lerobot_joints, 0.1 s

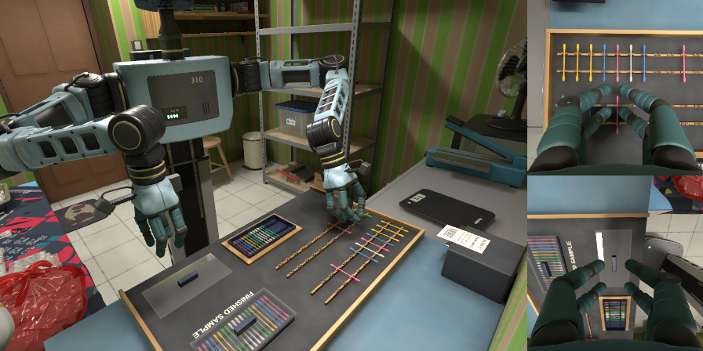R joints 75 45 -71 99 -99 100 40, 490 -191 145, 0 0 -100, -98 -21 0, 26, tips 19 -21 131, 19 21 131, -19 21 131, -19 -21 131. L joints 97 52 -116 105 -118 60 -14, 553 249 74, 43 9 -90, 21 -98 0, 9, tips 19 13 131, 19 -12 131, -19 -13 131, -19 13 131. Torso joints 709. Base. Camera 986 -249 492, -78 45 -43, 51 86 -4
{"right_j1.pos": 74.8, "right_j2.pos": 44.6, "right_j3.pos": -71.0, "right_j4.pos": 99.0, "right_j5.pos": -99.5, "right_j6.pos": 99.7, "right_j7.pos": 39.7, "right_grip.pos": 23, "right_thumb_x.pos": 18.6, "right_thumb_y.pos": -21.1, "right_thumb_z.pos": 130.9, "right_index_x.pos": 18.6, "right_index_y.pos": 20.9, "right_index_z.pos": 131.2, "right_middle_x.pos": -18.6, "right_middle_y.pos": 21.0, "right_middle_z.pos": 131.2, "right_ring_x.pos": -18.6, "right_ring_y.pos": -20.9, "right_ring_z.pos": 131.2, "left_j1.pos": 97.5, "left_j2.pos": 52.1, "left_j3.pos": -115.8, "left_j4.pos": 105.2, "left_j5.pos": -117.7, "left_j6.pos": 60.4, "left_j7.pos": -13.8, "left_grip.pos": 8, "left_thumb_x.pos": 18.6, "left_thumb_y.pos": 12.6, "left_thumb_z.pos": 131.1, "left_index_x.pos": 18.6, "left_index_y.pos": -12.4, "left_index_z.pos": 131.1, "left_middle_x.pos": -18.6, "left_middle_y.pos": -12.8, "left_middle_z.pos": 130.8, "left_ring_x.pos": -18.6, "left_ring_y.pos": 12.7, "left_ring_z.pos": 131.3, "t1.pos": 709.3, "forward.pos": 0.0, "left.pos": 0.0, "turn_left.pos": 0.0}

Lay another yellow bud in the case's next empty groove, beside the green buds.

{"right_j1.pos": 75.1, "right_j2.pos": 44.6, "right_j3.pos": -70.8, "right_j4.pos": 98.9, "right_j5.pos": -99.3, "right_j6.pos": 100.0, "right_j7.pos": 39.7, "right_grip.pos": 24, "right_thumb_x.pos": 18.6, "right_thumb_y.pos": -21.4, "right_thumb_z.pos": 131.0, "right_index_x.pos": 18.6, "right_index_y.pos": 21.1, "right_index_z.pos": 131.2, "right_middle_x.pos": -18.6, "right_middle_y.pos": 21.3, "right_middle_z.pos": 131.2, "right_ring_x.pos": -18.6, "right_ring_y.pos": -21.1, "right_ring_z.pos": 131.2, "left_j1.pos": 96.3, "left_j2.pos": 53.3, "left_j3.pos": -117.0, "left_j4.pos": 96.8, "left_j5.pos": -117.9, "left_j6.pos": 53.7, "left_j7.pos": -20.6, "left_grip.pos": 8, "left_thumb_x.pos": 18.6, "left_thumb_y.pos": 12.7, "left_thumb_z.pos": 131.4, "left_index_x.pos": 18.6, "left_index_y.pos": -12.5, "left_index_z.pos": 131.5, "left_middle_x.pos": -18.6, "left_middle_y.pos": -12.5, "left_middle_z.pos": 131.6, "left_ring_x.pos": -18.6, "left_ring_y.pos": 12.6, "left_ring_z.pos": 131.5, "t1.pos": 706.7, "forward.pos": 0.0, "left.pos": 0.1, "turn_left.pos": 0.0}
